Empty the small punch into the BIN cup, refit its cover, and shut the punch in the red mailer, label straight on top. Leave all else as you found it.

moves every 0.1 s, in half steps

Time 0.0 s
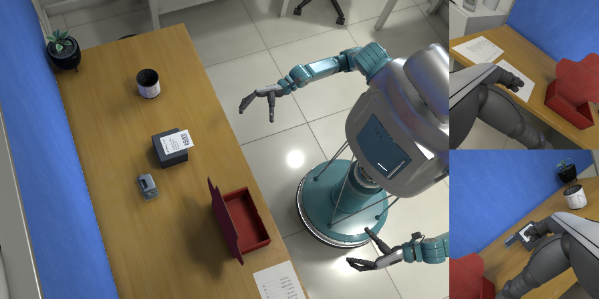C565 R550846453467528410407507536096t515488623i521606624m504606625e650849521 L631852334428535560555476580096t515512623i521394624m504394625e743850354

hold
B502497500
B507491498
B515482497
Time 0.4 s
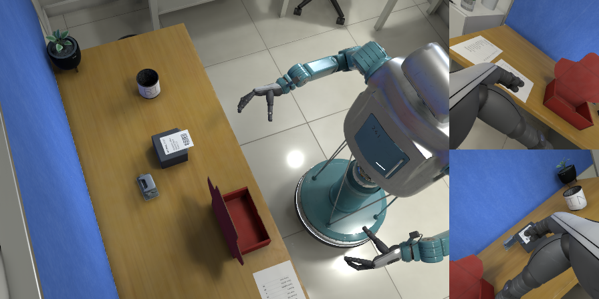C565 R547845455467528410407507537096t515488623i521606624m504606625e649849522 L628852336428535560556477580096t515512623i521394624m504394625e741850355

B522472496
B528464494
B533458493
B536454493
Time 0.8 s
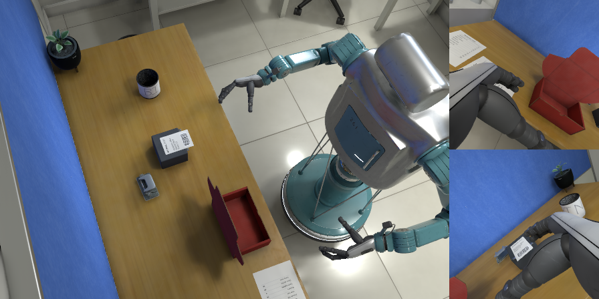C565 R527846465465528411408507539096t515488623i521606624m504606625e632850529 L606852345429535562557476579096t515512623i521394624m504394625e722850361

B538452492
B539451492
B539451492
B536453492
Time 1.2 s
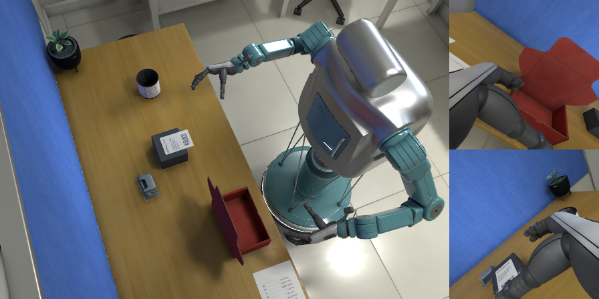C565 R502846479463529412409507541096t515488623i521606624m504606625e609849541 L577852357431535563559476577096t515512623i521394624m504394625e694850370

B533458493
B528464494
B523471495
B516480497
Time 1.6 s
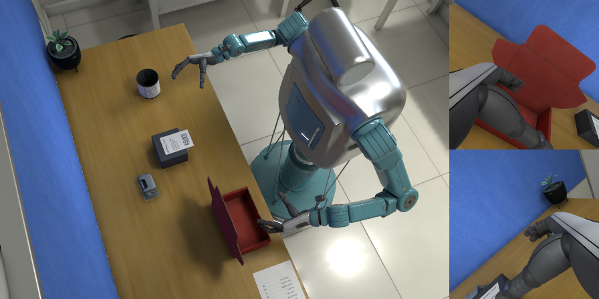C565 R485846490461528412410508542096t515488623i521606624m504606625e591849551 L558852366432535564560476576096t515512623i521394624m504394625e673850378

B509489498
hold
hold
hold
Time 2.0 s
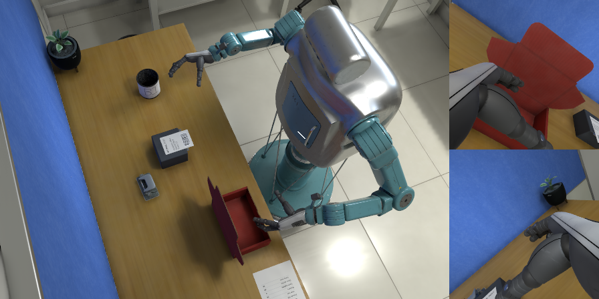C565 R483846491461528412410507543096t515488623i521606624m504606625e588849552 L556852367432535565560476576096t515512623i521394624m504394625e669850379

hold
hold
hold
hold
R500510500e503514489 L500508500e503504494
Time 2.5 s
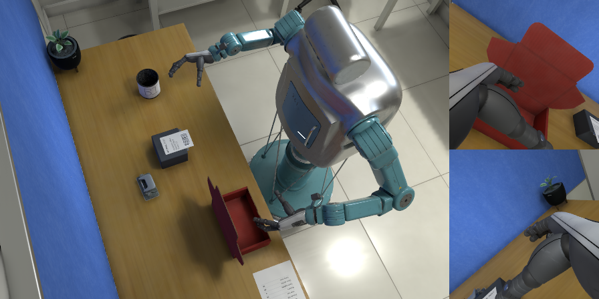C565 R483846491461528412410507543096t515488623i521606624m504606625e588849552 L556852367432535565560477576096t515512623i521394624m504394625e670850379

R500526500e506536473 L500526500e504512490
R499540499e508552469 L499542499e505524489
R499546499e506554470 L499548499501500499500e507528490
R500544500e506550473 L500544500e505528491
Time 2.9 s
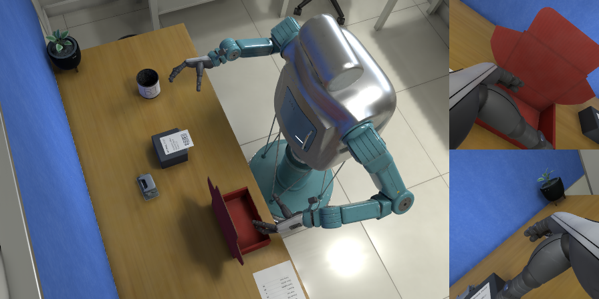C565 R483855491461529412410507543096t515488623i521606624m504606625e590859546 L556862367432535565560476576096t515512623i521394624m504394625e671855377

R501534501500500500500e505546477 L501534501e505526491
R501518501e502534480 L501516501499500501500e505514491
R500504500 Le506502494
hold
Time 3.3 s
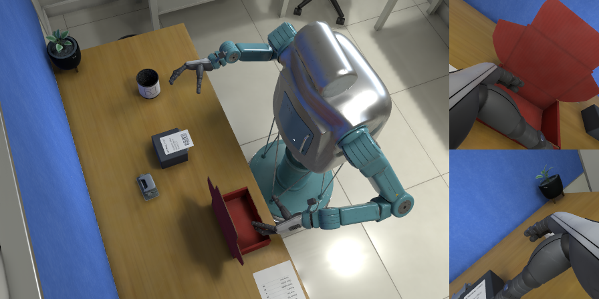C565 R483858491461529412410507543096t515488623i521606624m504606625e591866542 L556864367432535565560477576096t515512623i521394624m504394625e672858375

hold
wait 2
Lm500502500
Li498500500m500519499
R500500500 Li496500500m500544485
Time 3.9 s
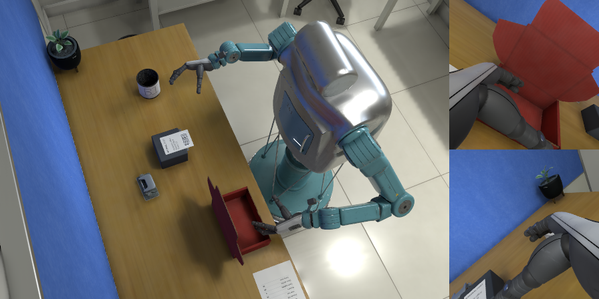C565 R483858491461529412410507543096t515488623i521606624m504606625e591866542 L556865367432535565560476576096t515512623i521394624m504400625e672858375

Li495500500m501554462
Lm502539457
Li498500500m502516470
Lm501504488
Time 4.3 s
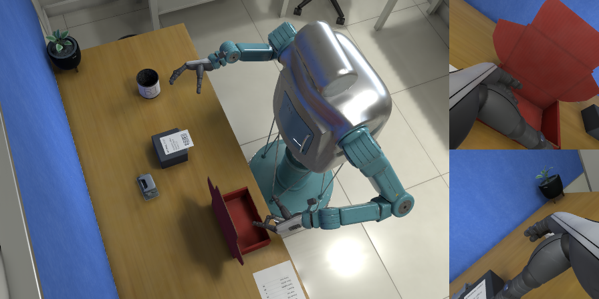C565 R483858491461529412410507543096t515488623i521606624m504606625e591866542 L556865367432535565560476576072t515512623i516396624m506455581e672858375

Lm500501493
hold
Rm500498500 Lm500500497
Ri498500500m500481499
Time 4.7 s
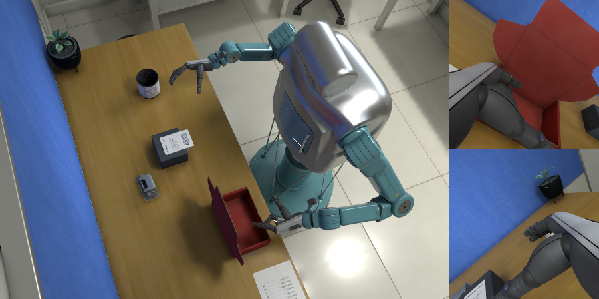C565 R483858491461529412410507543096t515488623i521606624m504606625e591866542 L556865367432535565560476576072t515512623i516394624m506456575e672858375

Ri496500500m500456485
Ri495500500m501446462
Rm502460457
Ri498500500m502484470
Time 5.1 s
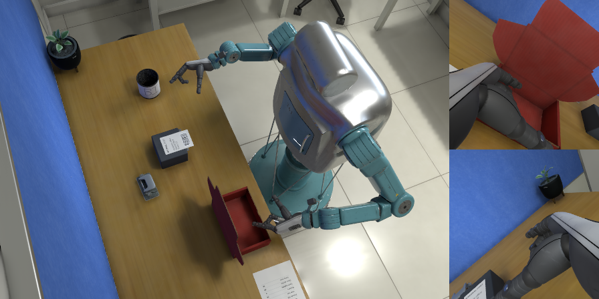C565 R483858491461529412410507543073t515488623i516604624m505548590e591866542 L556865367432535565560476576072t515512623i516394624m506456575e672858375

Rm501496488
Rm500499494
Ri500499500m500500495
R498500493501498501500t500502501 L497500503t500498501i500501501
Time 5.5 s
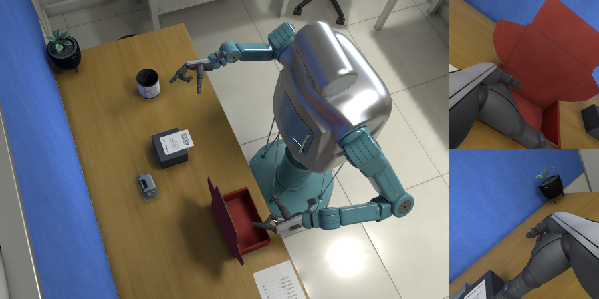C565 R483858491461529412410507543071t515488623i516605624m506544576e591866542 L556865367432535565560476576072t515512623i516394624m506456575e672858375

R493502482504492504500t500511503i500490503m500500497 L495498509501502501500t500491502i500508502m500500498
R484502462510484510500t500503501i500498501m500499500 L489494520503506503500t500498501i500502501m500501500
R474502437519474515500m500500501 L482492530503508506500t500497501i500502501m500501500
R467502413527464523500m500500501 L474490544504512507500t500492502i500506501m500500499
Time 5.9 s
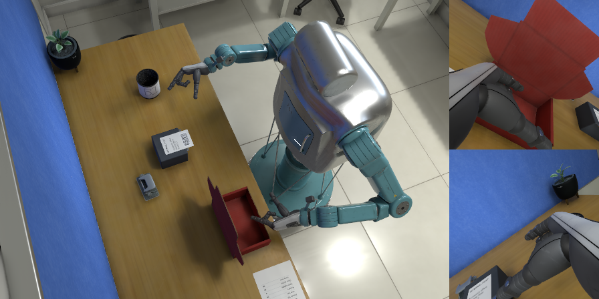C565 R480859482469533411405498532065t515492624i516601625m506543574e582867544 L554864371434533567564477574064t515508624i516400626m506457574e670859375

R461500393533456532500 L467486557507516507500t500498500i499500500m500499500
R456496381539452537500 L465484569509518508500t500499499i500502499
R456492378543448544500 L464486576509520508500t500500499m500500501
R459490381546448550500 L464488581506522506500t500497499i500502499
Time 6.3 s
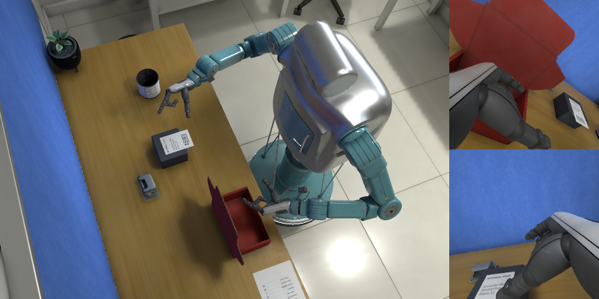C565 R472859458489552416406468493066t515491624i516602625m506544575e552862548 L546860386442525577574477563058t515503625i515405626m506456574e662864375

R459492386548448551500 L467490584504524504500t500496500i500504500
R461494393548448554500e359432459 L468496586501524501500t500495500i500504500
R464496402548448557500 L469504584499522499500i500504500
R470500407548448557500 L471514586493522493500t500487501i500512501m500500498
